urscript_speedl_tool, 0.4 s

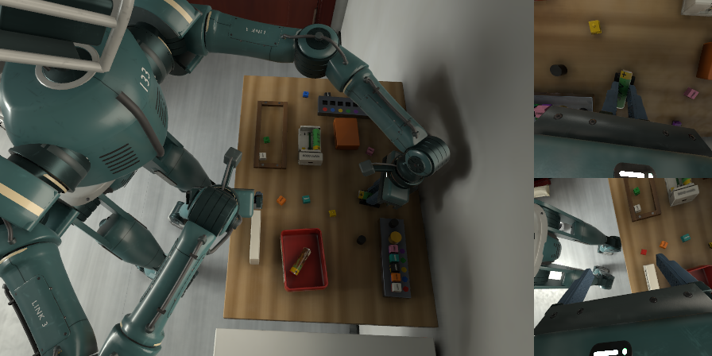R -67 719 310, 3 87 50, 100 -1 -5, 110. L 262 815 355, -22 98 4, 24 1 97, 17. Base. Camera 841, 1 90 44, 100 -2 0

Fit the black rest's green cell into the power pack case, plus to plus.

speedl(in_tool([0.000, 0.000, 0.000, 0.00, 0.00, 0.00]), a=5) # right
rq_move(0) # right
speedl(in_tool([0.017, 0.001, -0.062, 0.00, 0.00, 0.00]), a=5) # left
rq_move(255) # left
set_base([0.000, 0.000, 0.000])
